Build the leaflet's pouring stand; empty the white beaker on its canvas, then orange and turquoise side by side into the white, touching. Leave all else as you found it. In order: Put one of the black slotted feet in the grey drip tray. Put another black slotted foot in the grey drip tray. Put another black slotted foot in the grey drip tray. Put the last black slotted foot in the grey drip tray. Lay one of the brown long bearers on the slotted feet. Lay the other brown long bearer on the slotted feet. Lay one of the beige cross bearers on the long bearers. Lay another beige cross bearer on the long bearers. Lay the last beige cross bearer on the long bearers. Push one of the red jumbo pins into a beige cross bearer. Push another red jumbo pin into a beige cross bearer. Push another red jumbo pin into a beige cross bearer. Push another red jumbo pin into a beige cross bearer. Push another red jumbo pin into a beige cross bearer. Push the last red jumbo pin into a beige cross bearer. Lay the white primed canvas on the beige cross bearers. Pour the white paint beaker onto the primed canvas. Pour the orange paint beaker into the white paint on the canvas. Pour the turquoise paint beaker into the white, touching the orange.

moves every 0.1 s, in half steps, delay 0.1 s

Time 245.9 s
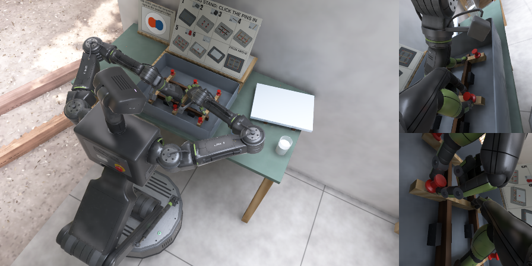C557 R508793484528594520450496587096t514464605i521626610m504627611r487628608l470622587e559741399 L480787472503600498400503495001t515465624i516443625m506455567r490458559l478460554e389739511

Rt503503502i508477511 L501512503t502485495i503515495m500500499l500499499
L501516503t502484494i503517494m500500498r500500498l500499498
L499518502m500500497r499499498
L499520502
L499522502m500500498r500499499l500500499
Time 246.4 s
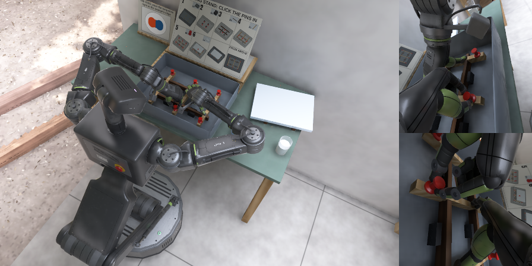C557 R508793484529594520450497587096t514464606i521627610m504627611r487628608l470622587e559741399 L480789472504600499400504495000t515464624i516444625m506455564r490457557l478459552e389740511

L499520502
L499522502
L499524502
L499526502
Rt504502502
hold
Ri509476510 L499528502
hold
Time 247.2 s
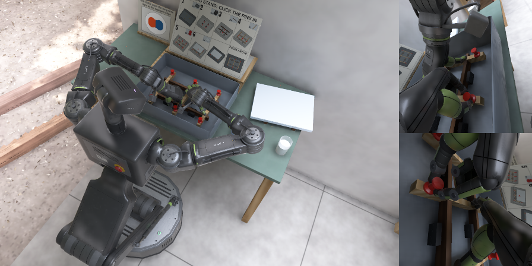C557 R508793484529594520450496587096t514464606i521626610m504627611r487628608l470622587e559741399 L480789472505600499400505495000t515465624i516444625m507455563r490457556l478459551e389741511

hold
R505526491 L499520502t501492498i502508497
R505514491 L501512503t500500501i500501500
R504502493i508477510 L502506501t500502500i500498500
R502492492 L500502500i499499500
R502480492t499500501i505479509 L500500500t499502500i499497500
R504468493t498500501i502482507 L500496500t500504500i499494500m500500501
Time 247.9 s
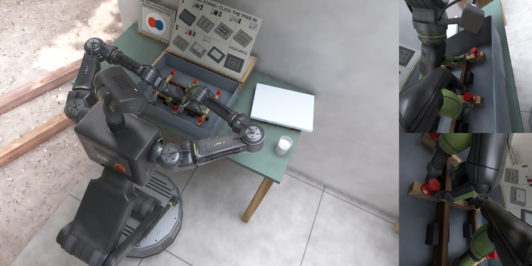C557 R508791484529594517450500587096t517466608i529620614m504627611r487628608l470622587e558738400 L480789472503600498400503495002t515467624i516443625m507455563r490457556l478459551e390741511

R502448497496500495500t498500501i500489504e494468499 L500484500t500512500i499485500m500502504r500501502l501502503
R500426500i496509497e491460495 L498468499t500514500i499488500m500501507r500503504l501502506
R498422499501500498500i493518493e491464492 L497444498t500507500i500493500m500500505r500504505
R503432499i493518492 L497430498t500500501m500500506r500501506l500500502
R524442502i495511494 L498428503t500497500m500500505r500500504l500500502
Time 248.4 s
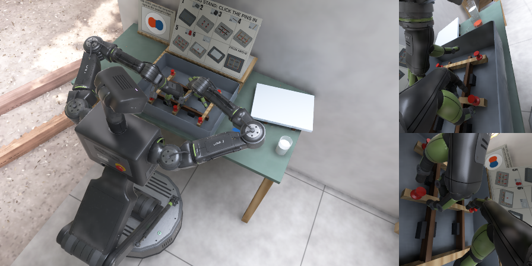C557 R509775483531594516450502587096t515466609i525619615m504627611r487628608l470622587e557731398 L481780472503600498400503495021t515479624i515429625m507456569r490460561l479461557e389735510

R549452508502500501500 L496436511t500498500r500499503
R574462513503500502500i499502498 L485446533r500500502
R592470517503500502500 L477456556499500497500l500500502
R600478519 L467468580e443510502
R602486520503500499500 L462478596l501500501e443516502
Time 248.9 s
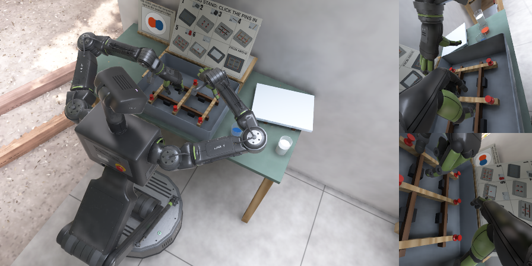C557 R527764486529594518450499587096t515466609i521626610m504627611r487628608l470622587e559734391 L477766481504600498400504495019t515477624i515429625m507457574r490460566l478461559e381733509

R600490519504500500500 L459484601e446522501
R598494518 L461490598e453524500
R589494515503500499500 L463494587
R574496513503500499500 L468496574503502499500
R552498510 L478498554
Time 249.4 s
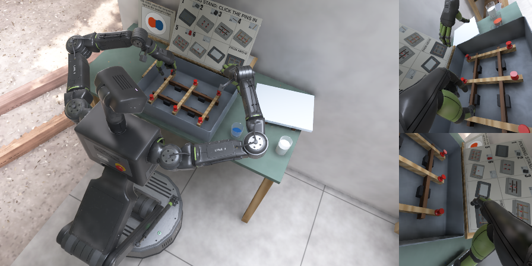C557 R553763491529594520450497587096t515466609i521626610m504627611r487628608l470622587e560737390 L468763506505600498400505495019t515477624i515429625m507457574r490460566l479461559e370738509

R534498506 L484498535500500500500
R517496503 L493498517
hold
hold
R497498498
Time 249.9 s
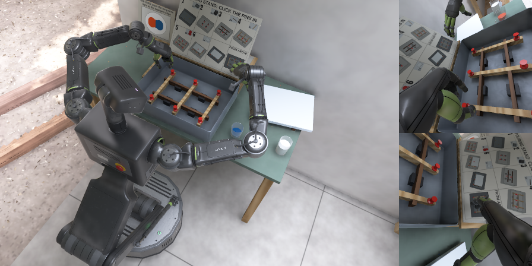C557 R560763492529594520450497587096t515466609i521626610m504627611r487628608l470622587e560738391 L465763513505600498400505495019t515477624i515429625m507457574r490460566l479461559e369740509

hold
hold
L497498498
L495496497
L495496497
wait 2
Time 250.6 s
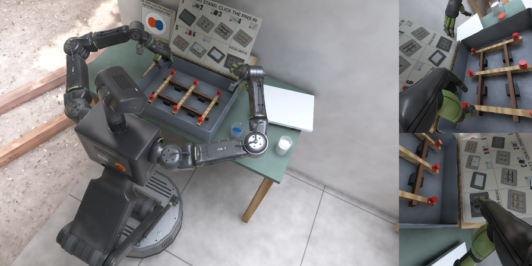C557 R560763492529594520450497587096t515466609i521626610m504627611r487628608l470622587e560738391 L465763513505600498400505495019t515477624i515429625m507457574r490460566l479461559e368739509

hold
B501498500
B502490500
R500498500502500501500 B504479500
R505500496 B507467500
B510458500
B511450500
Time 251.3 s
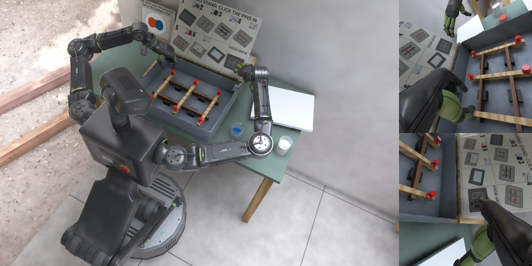C557 R569762490529593521450496587096t515466609i521626610m504627611r487628608l470622587e573738388 L474763510505600498400505495019t515477624i515429625m507457574r490460566l479461559e381739506

B512444500
B513439500
B514437500
B514437500
B513439500
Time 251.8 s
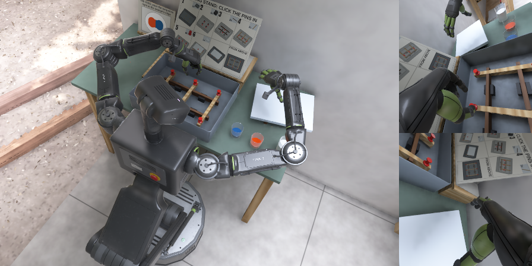C557 R601763481529594521450496587096t515466609i521626610m504627611r487628608l470622587e605738379 L506763502505600498400505495019t515477624i515429625m507457574r490460566l479461559e413740498

B512443500
B511449499
L494498499 B510456499
B508465500
B505475501
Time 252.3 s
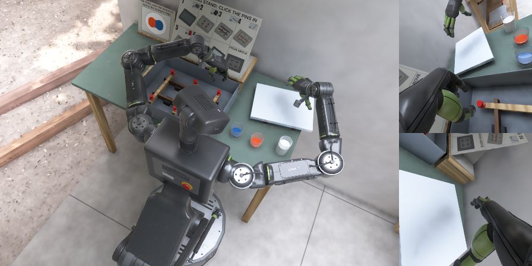C557 R629763474528594521450496587096t515466609i521626610m504627611r487628608l470622587e630738372 L534763494505600498400504496019t515477624i515429625m507457574r490460566l479461559e439740491

B503486500
hold
hold
R497498501
hold
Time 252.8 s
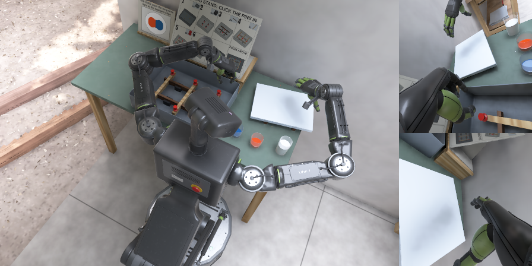C557 R633762473529594521450496587096t515466609i521626610m504627611r487628608l470622587e634738372 L538763493505600498400505495019t515477624i515429625m507457574r490460566l479461559e442740490

hold
hold
hold
hold
hold
